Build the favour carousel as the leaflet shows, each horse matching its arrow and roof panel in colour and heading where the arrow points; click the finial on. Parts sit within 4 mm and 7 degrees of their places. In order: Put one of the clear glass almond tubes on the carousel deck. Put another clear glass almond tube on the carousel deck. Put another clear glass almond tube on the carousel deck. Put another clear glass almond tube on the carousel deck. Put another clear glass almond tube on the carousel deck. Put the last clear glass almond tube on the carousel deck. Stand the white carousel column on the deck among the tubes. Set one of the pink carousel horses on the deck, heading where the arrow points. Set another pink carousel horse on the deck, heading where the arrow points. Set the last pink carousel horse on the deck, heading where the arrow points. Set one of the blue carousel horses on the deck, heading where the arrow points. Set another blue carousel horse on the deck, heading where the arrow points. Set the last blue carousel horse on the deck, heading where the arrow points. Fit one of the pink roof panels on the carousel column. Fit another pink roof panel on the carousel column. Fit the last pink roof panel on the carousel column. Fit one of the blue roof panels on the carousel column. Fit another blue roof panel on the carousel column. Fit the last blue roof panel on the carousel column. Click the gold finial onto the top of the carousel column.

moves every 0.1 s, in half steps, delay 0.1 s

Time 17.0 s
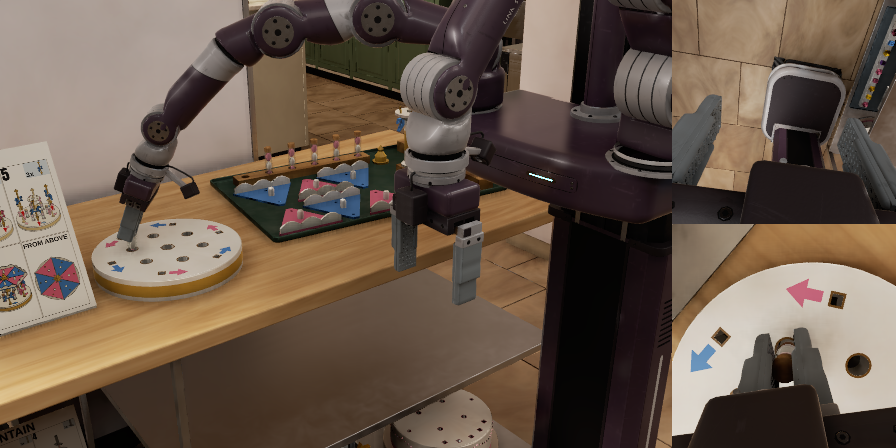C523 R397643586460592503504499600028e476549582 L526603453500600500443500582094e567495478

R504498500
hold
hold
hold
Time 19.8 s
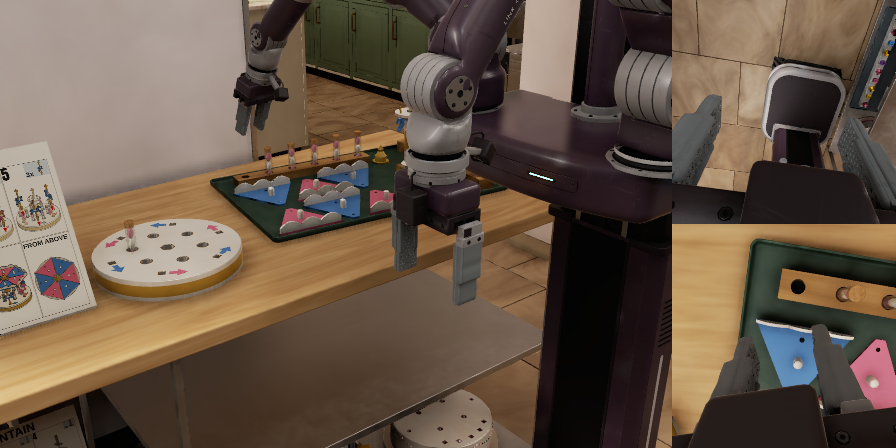C523 R450622685475594523569501572044e503527632 L526603453500600500443500582094e567495478

R537556559502514499500
R521534529502508499500
R510514513
hold
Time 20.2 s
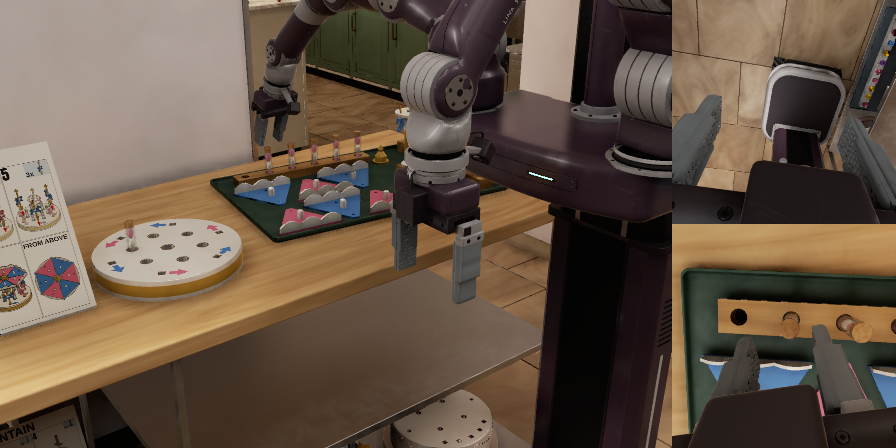C523 R457633699478594525576501565044e506540640 L526603453500600500443500582094e567495478

hold
hold
hold
hold
R502498499
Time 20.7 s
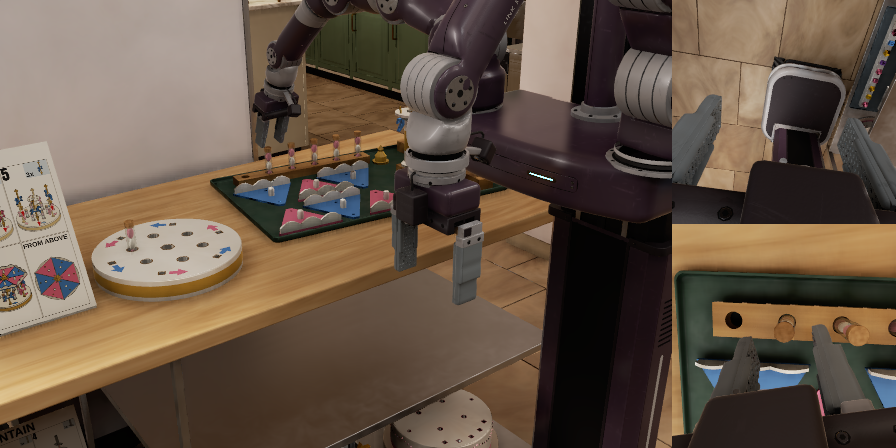C523 R458634700478594526577500564044e506541640 L526603453500600500443500582094e567495478

hold
R502498499
hold
R502498499
hold
R500506500
R499520503501502502500
R497532507
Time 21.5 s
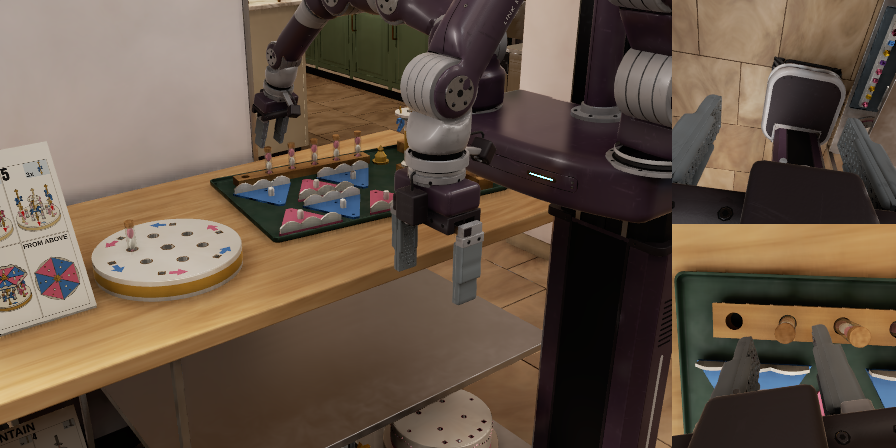C523 R457635700478594526577500564044e506542640 L526603453500600500443500582094e567495478

R495540510
R493538511501502502488
R495528508
R498514504
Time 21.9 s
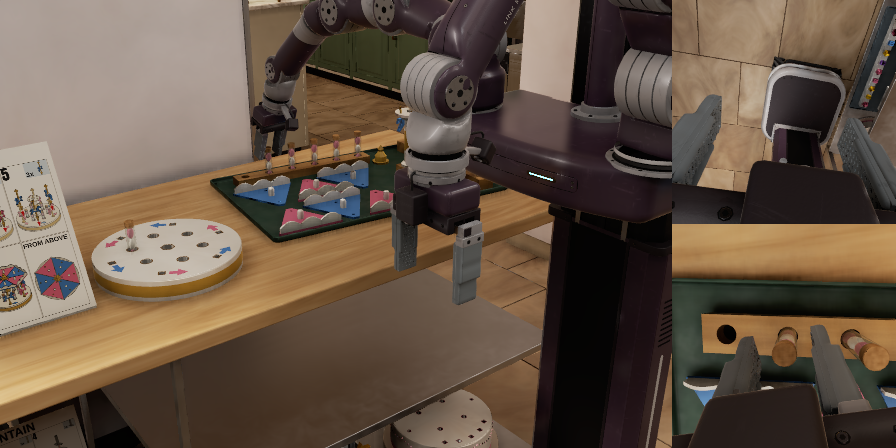C523 R456643702478594527578500563031e505551641 L526603453500600500443500582094e567495478

R501502502
hold
hold
R502498499500500500478
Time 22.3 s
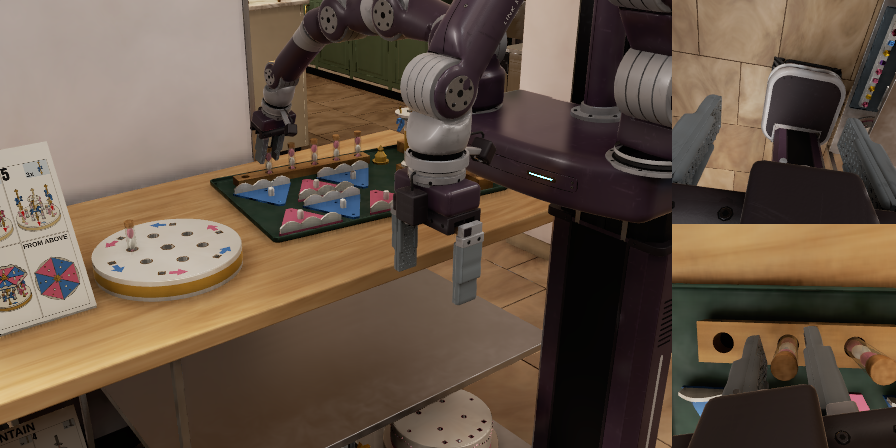C523 R455646703478594527578500563032e504554641 L526603453500600500443500582094e567495478

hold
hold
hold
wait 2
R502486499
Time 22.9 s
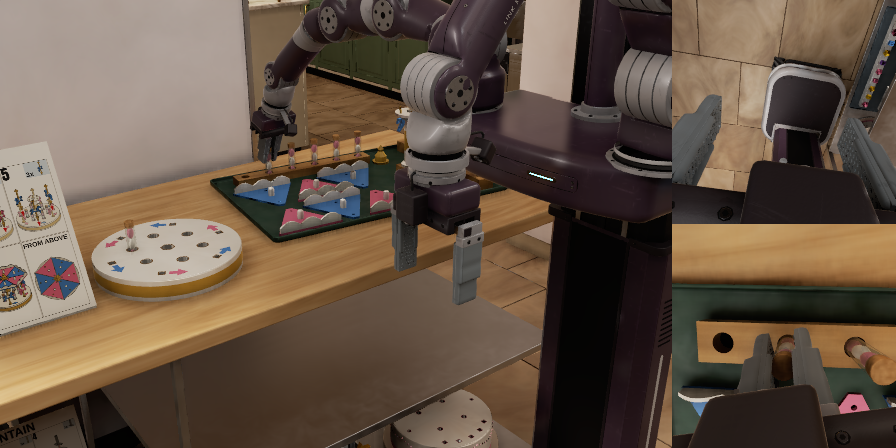C523 R455646703478594527578500563017e504554641 L526603453500600500443500582094e567495478

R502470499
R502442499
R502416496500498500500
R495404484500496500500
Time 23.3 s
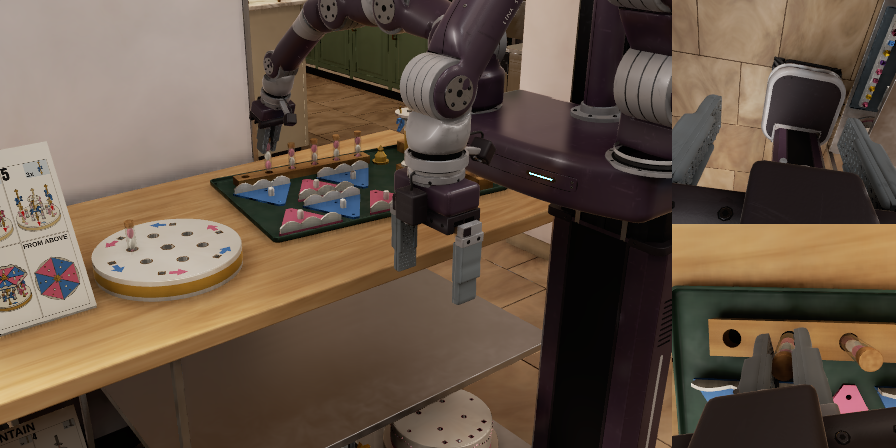C523 R455637703478593528578500563017e505548641 L526603453500600500443500582094e567495478

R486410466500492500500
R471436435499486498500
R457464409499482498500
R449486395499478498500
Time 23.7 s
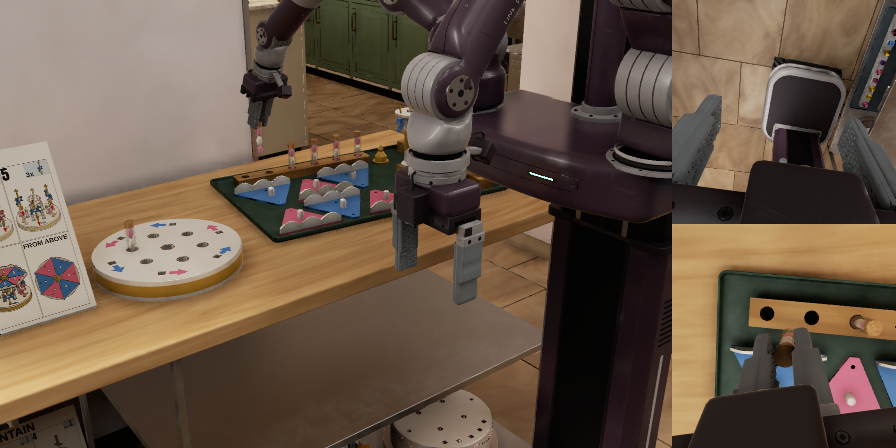C523 R450621692476593526572500569017e504532635 L526603453500600500443500582094e567495478

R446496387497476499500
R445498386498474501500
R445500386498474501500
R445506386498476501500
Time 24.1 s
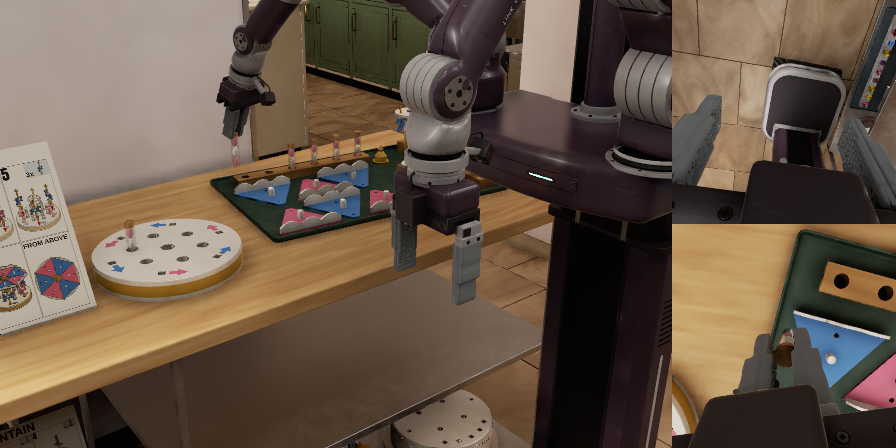C523 R438620668471593521559499581017e499525624 L526603453500600500443500582094e567495478

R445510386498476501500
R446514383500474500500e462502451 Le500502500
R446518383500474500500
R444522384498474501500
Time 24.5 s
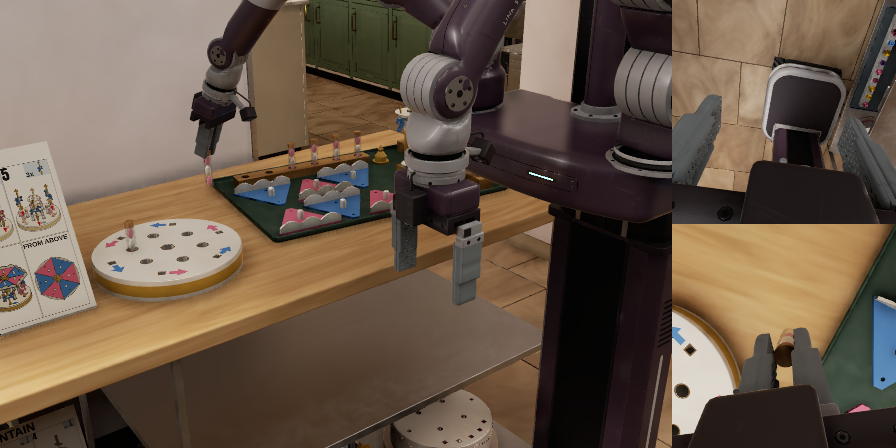C523 R426623643469594516543499590017e492524612 L526603453500600500443500582094e567496478

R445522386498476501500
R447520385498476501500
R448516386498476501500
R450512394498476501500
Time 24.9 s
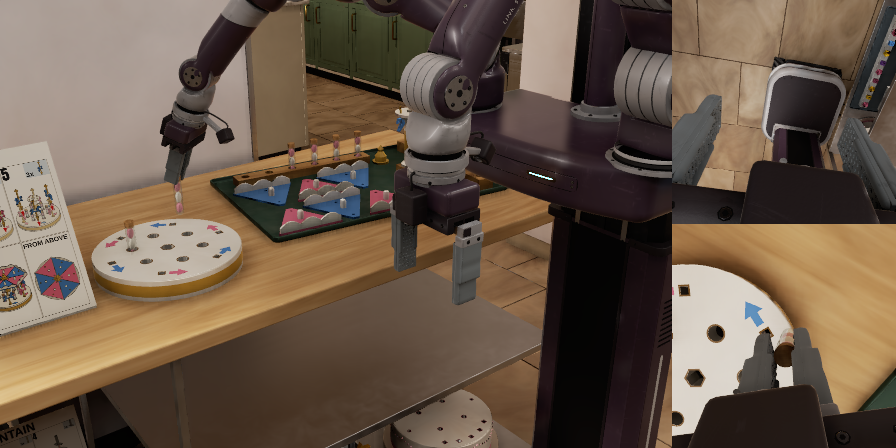C523 R413628618466594510526499597017e484528600 L526603453500600500443500582094e567495478

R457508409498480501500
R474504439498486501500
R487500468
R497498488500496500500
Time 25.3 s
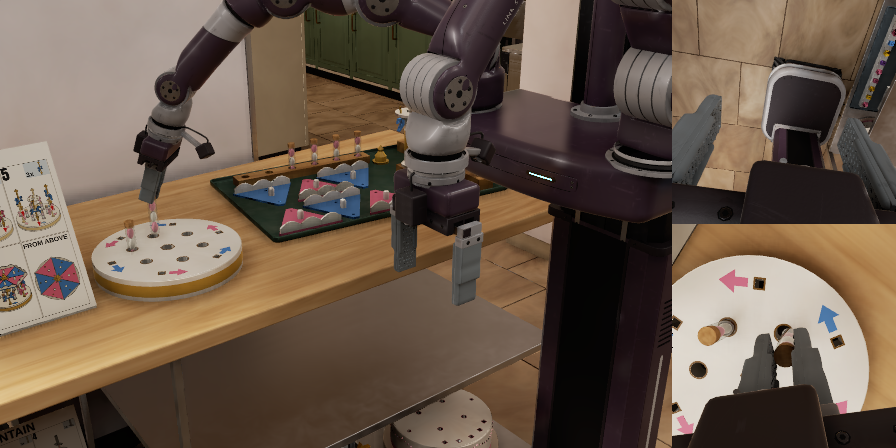C523 R405630601466594505513500599017e480534591 L526603453500600500443500582094e567495478

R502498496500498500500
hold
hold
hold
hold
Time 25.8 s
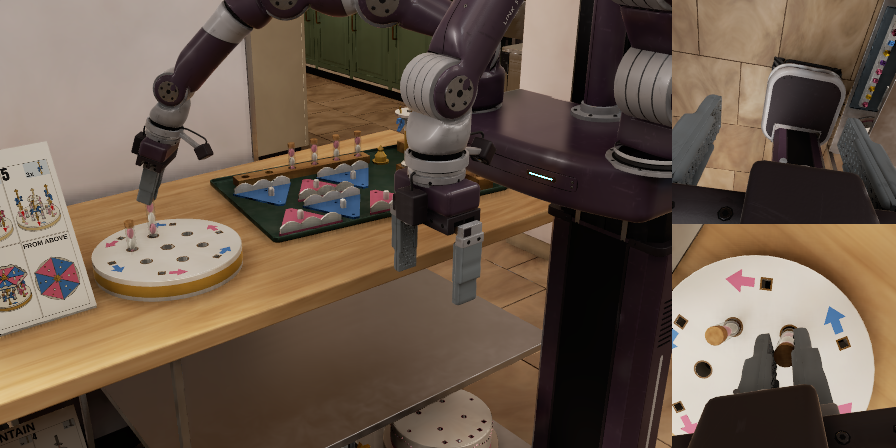C523 R405631600466594504512500599017e480534590 L526603453500600500443500582094e567495478

R503496498
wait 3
R503500501
R504502502498500501500
R504504502
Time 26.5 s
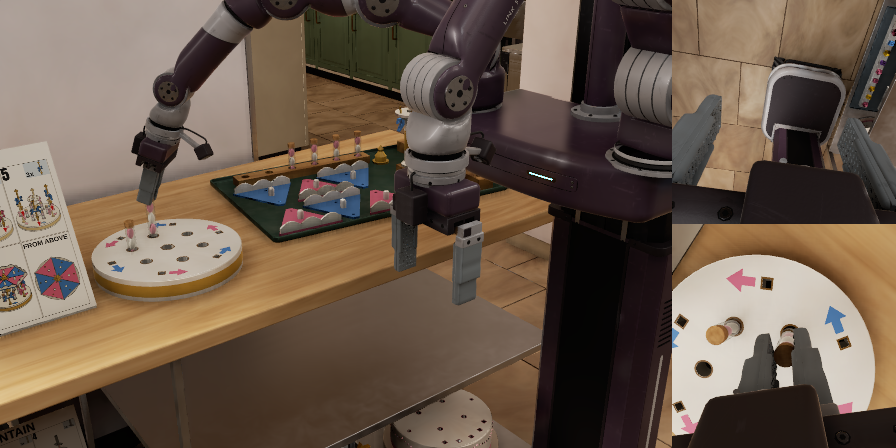C523 R405631600466594504512500599017e480535590 L526603453500600500443500582094e567495478

R504506502
R503508501
R503510501
R503508501
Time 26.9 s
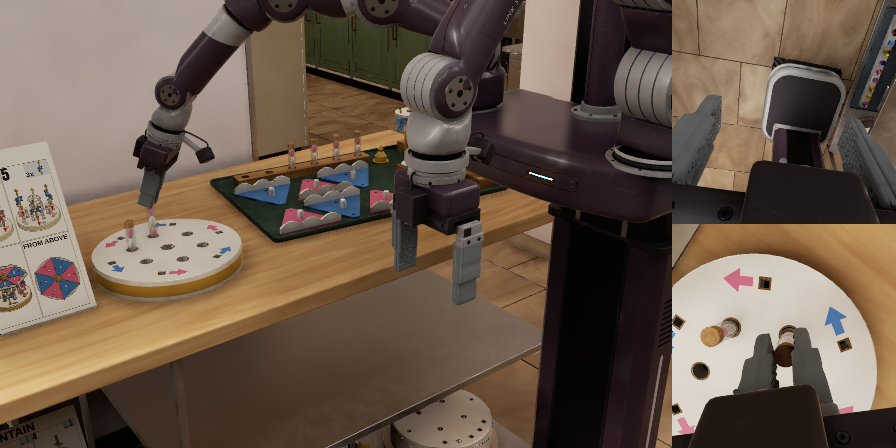C523 R405633601465594503512501599017e480536591 L526603453500600500443500582094e567495478

R503508501
R504508500
R504508500
R504508500
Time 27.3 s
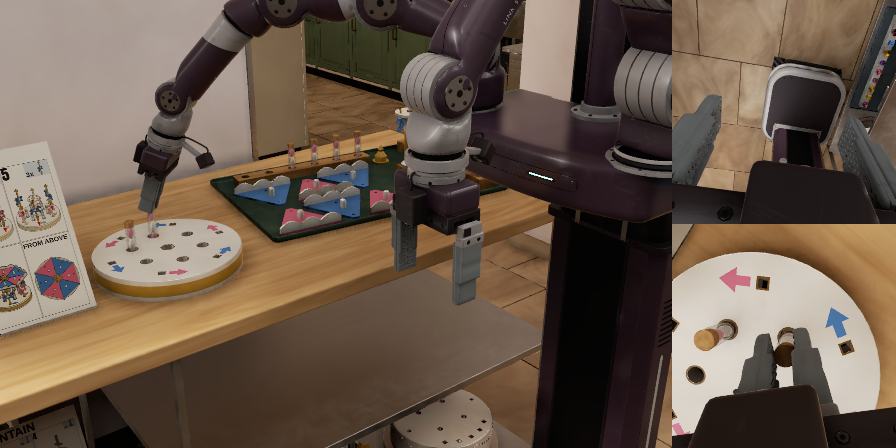C523 R405635601465594504512501599017e479538591 L526603453500600500443500582094e567495478

R503506501
R503504501
hold
R504498500
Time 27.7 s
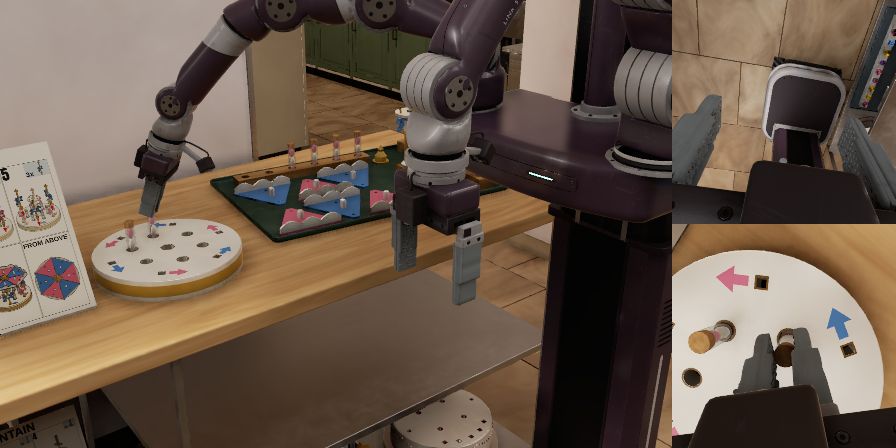C523 R405637601465594504512501599017e479540591 L526603453500600500443500582094e567495478

hold
hold
R504498500500500500527
hold
R502496499
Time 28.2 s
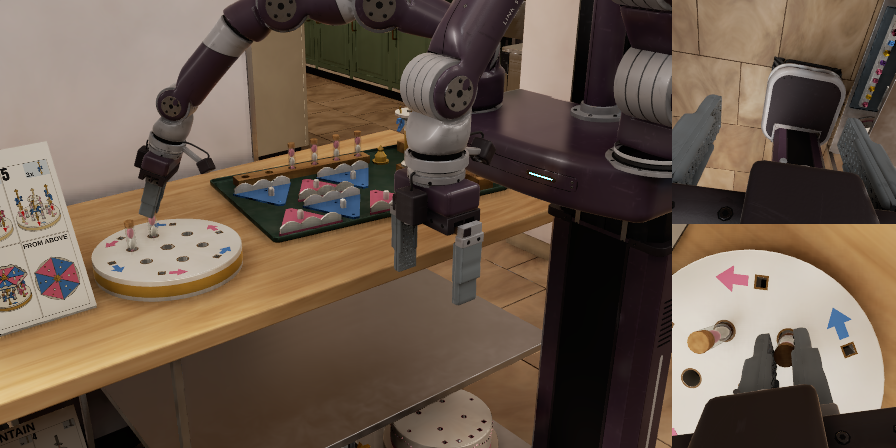C523 R405638601465594504512501599027e479539591 L526603453500600500443500582094e567495478

hold
hold
hold
R503482501
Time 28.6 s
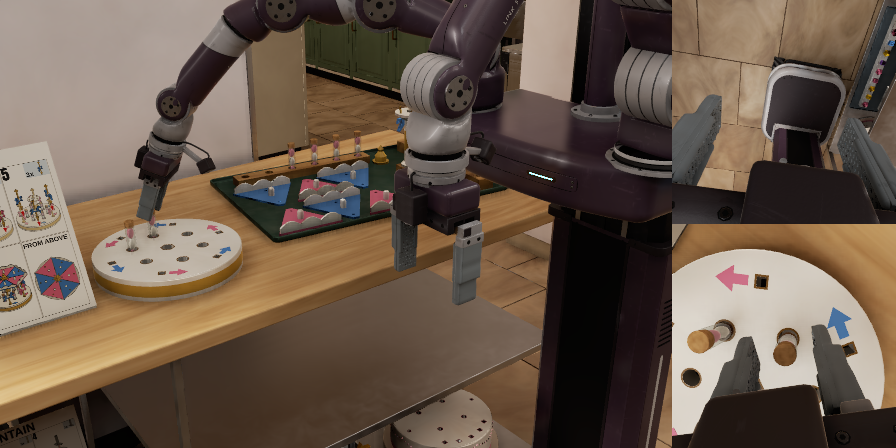C523 R405638601465594504512501599044e479540591 L526603453500600500443500582094e567495478

R503466501
R503448501
R505438504
R513454518500504500500
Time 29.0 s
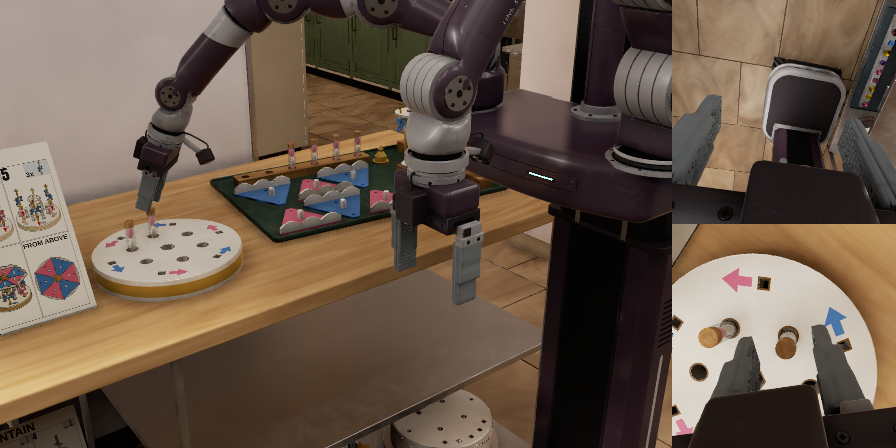C523 R405631601465594504512501599044e480535591 L526603453500600500443500582094e567495478

R529480539501510497500
R546494570501518497500
R562496596499522498500
R572496608499524498500
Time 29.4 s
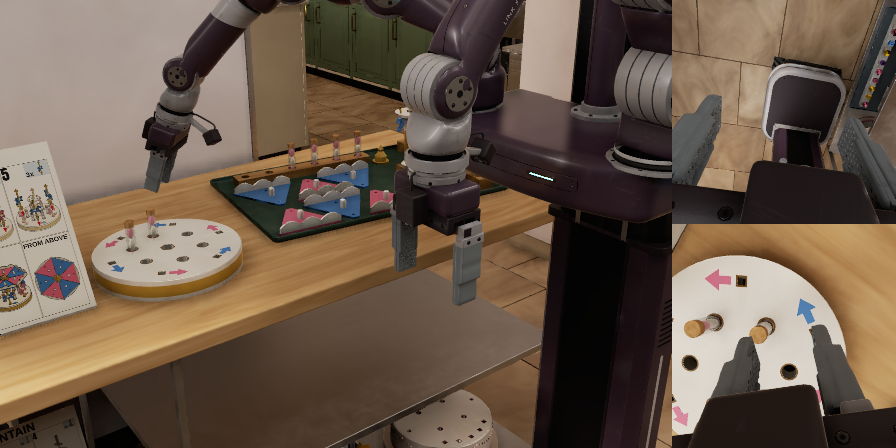C523 R411625610466594506520500598044e483528595 L526603453500600500443500582094e567495478

R575498613501526497500
R575498613500528496500
R575498613500528496500
R575498613501526497500
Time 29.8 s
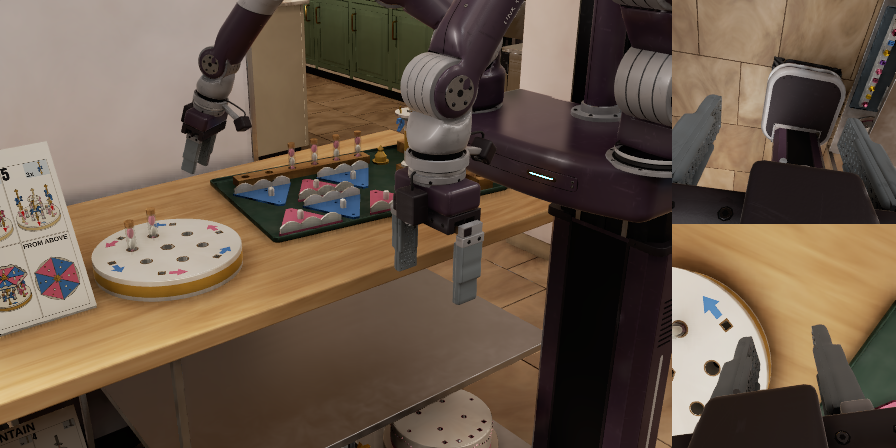C523 R426625635469594512539501592044e490523608 L526603453500600500443500582094e567495478

R575498613501526497500
R575498613500528496500
R575498613500528496500
R575498613501526497500
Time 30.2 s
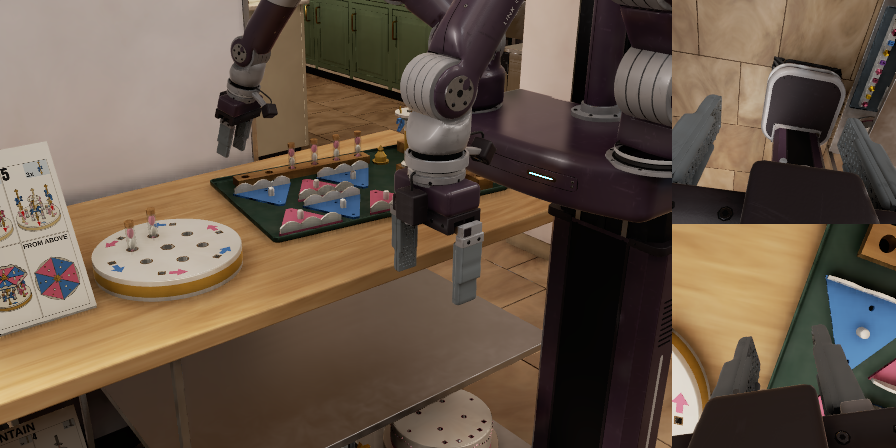C523 R442625660474595516556501583044e498523621 L526603453500600500443500582094e567495478

R574498614501526497500
R575500613501528497500
R575502613501528497500
R572516608499526498500
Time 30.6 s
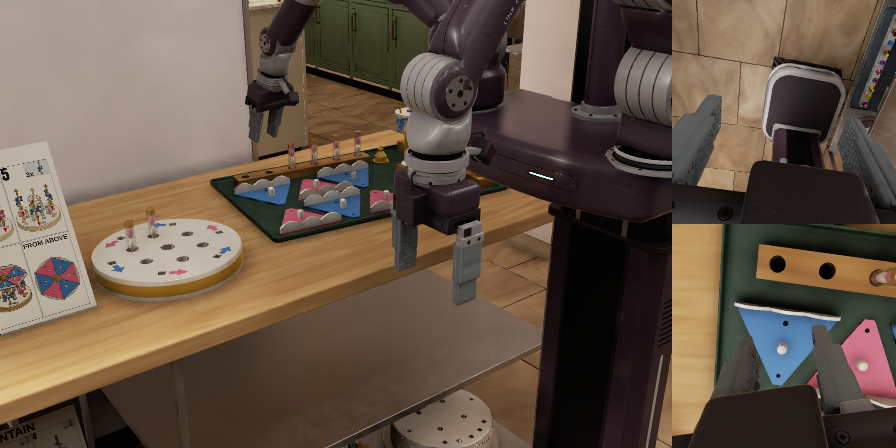C523 R458626685480596520572501570044e505527633 L526603453500600500443500582094e567496478

R562532596499522498500
R543538565502516499500
R524534535
R511518514503504501500
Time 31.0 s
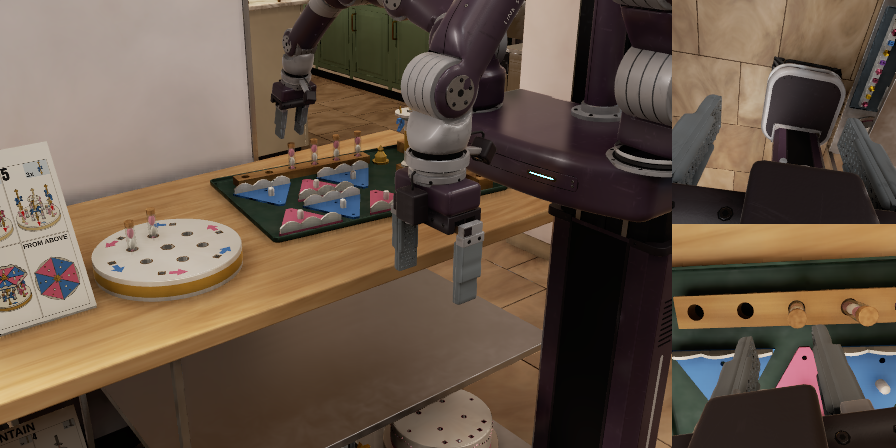C523 R470632705484596522582501557044e511538644 L526603453500600500443500582094e567496478

hold
R503498498502500499500
hold
hold
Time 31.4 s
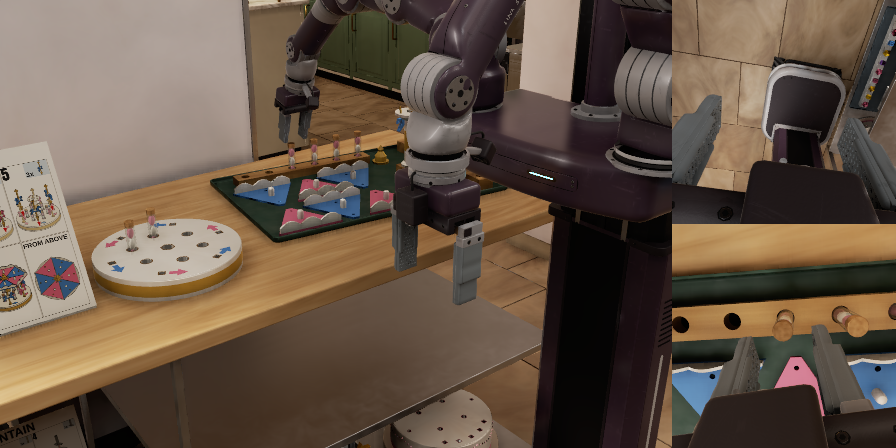C523 R472634707485596523583500556044e512541645 L526603453500600500443500582094e567496478

hold
hold
R500496500
R499496498
hold
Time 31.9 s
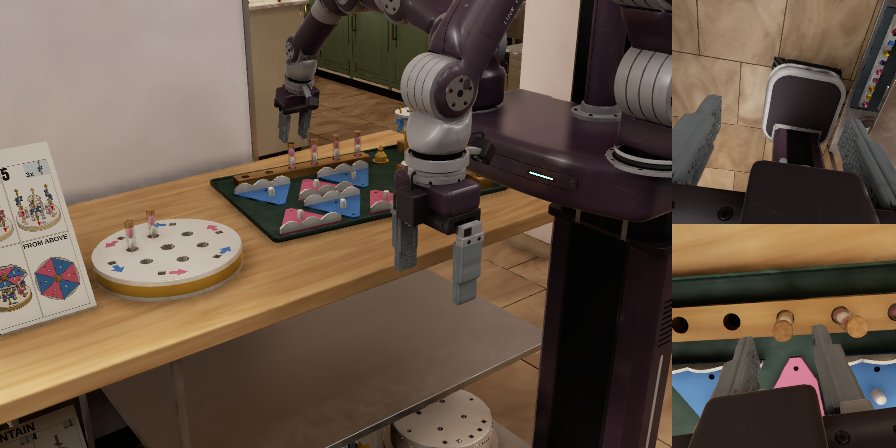C523 R471634707485596523583500556044e512541645 L526603453500600500443500582094e567496478

hold
R502498499
hold
R501506502
R500520504
R497534507
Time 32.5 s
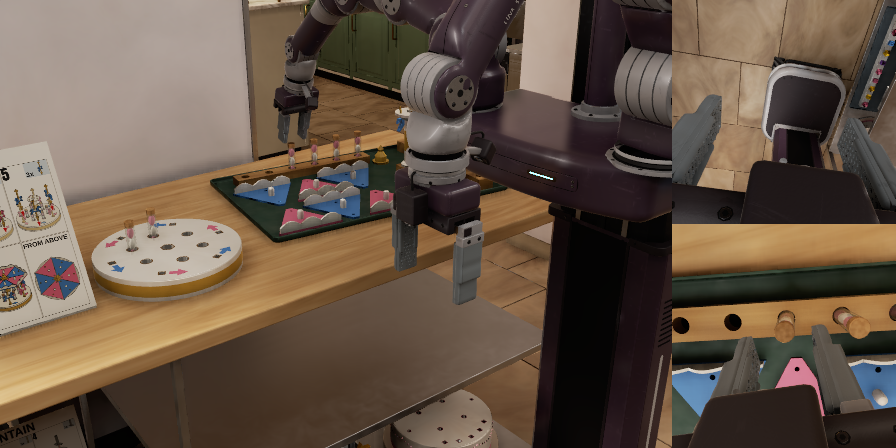C523 R471635707485596523583500556044e511542645 L526603453500600500443500582094e567496478

R495542510501502502500
R496540509501502502488
R499528506
R499512503
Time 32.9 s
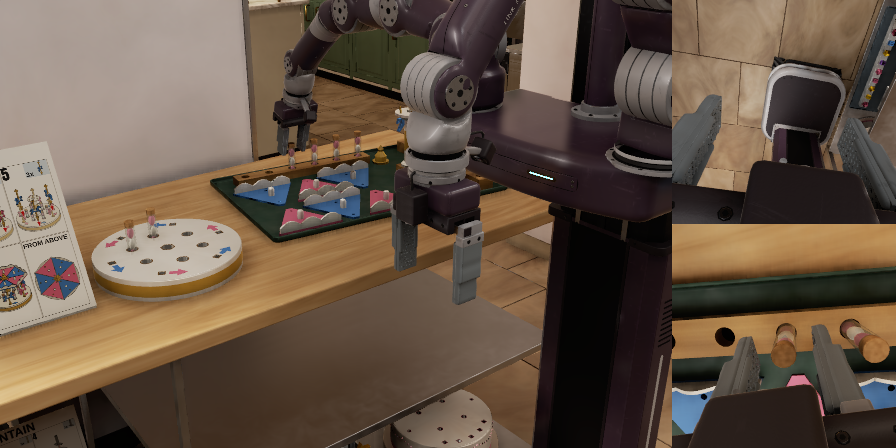C523 R470644709485596523584500555042e511552646 L526603453500600500443500582094e567496478

R500502500
hold
R502498499
R502498499500500500478
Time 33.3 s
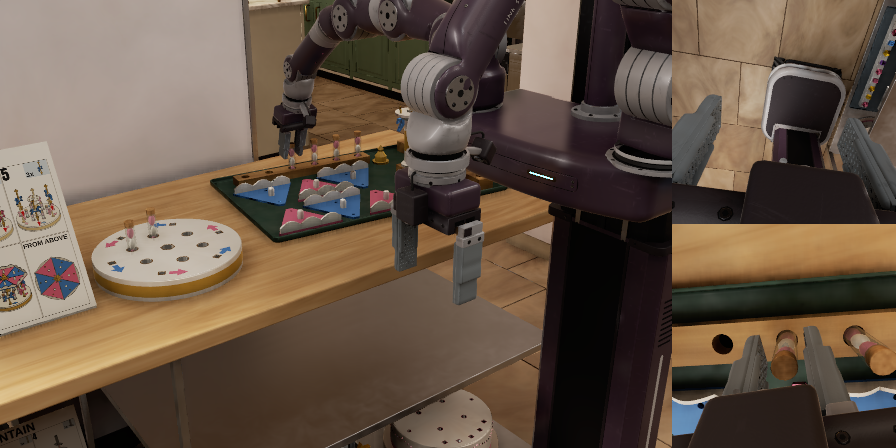C523 R469646710485596523584500555032e511554646 L526603453500600500443500582094e567496478

hold
hold
hold
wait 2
R502486499
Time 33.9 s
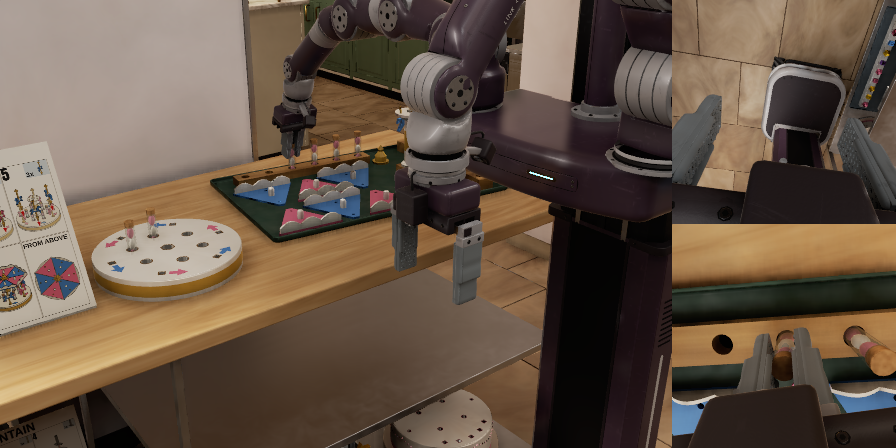C523 R469646710485596523584500555017e510555646 L526603453500600500443500582094e567496478

R502468499
R503436498
R501410494498498501500
R493402478498494501500
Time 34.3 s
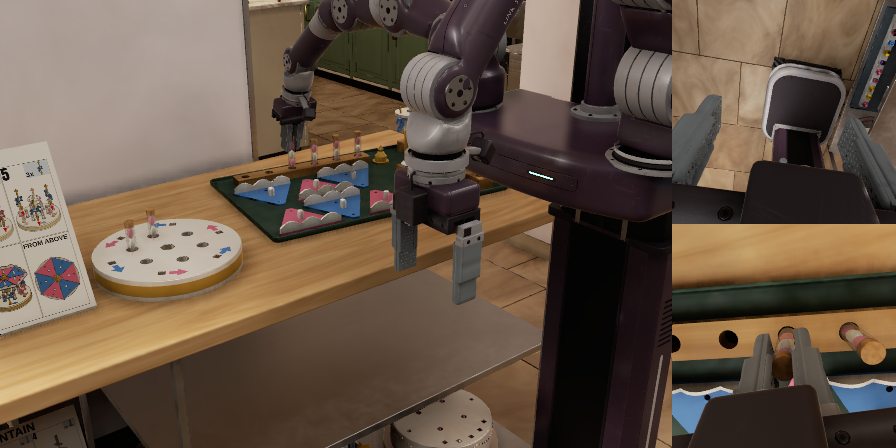C523 R469639710485596524584500555017e511548646 L526603453500600500443500582094e567496478

R481410455499490498500
R466440422499484498500
R454472397499478498500
R448490382498474501500
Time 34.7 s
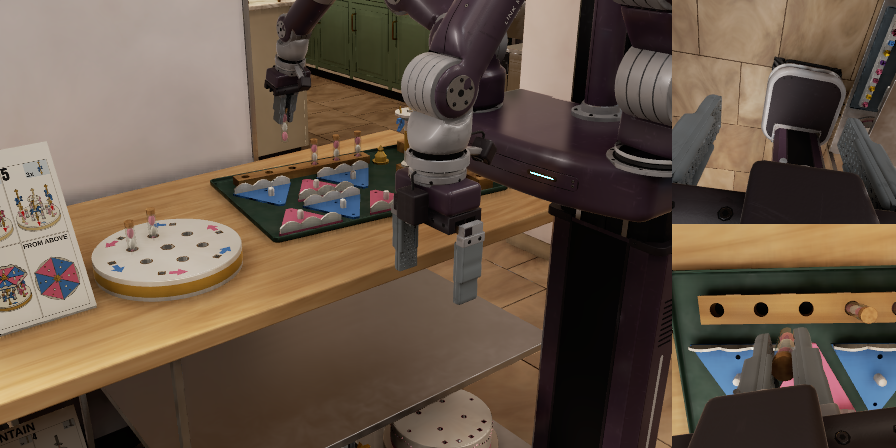C523 R465621700483596522579500561017e510530639 L526603453500600500443500582094e567496478

R446494376498472501500
R446496376497472499500
R447498377497472499500
R448498375498472501500
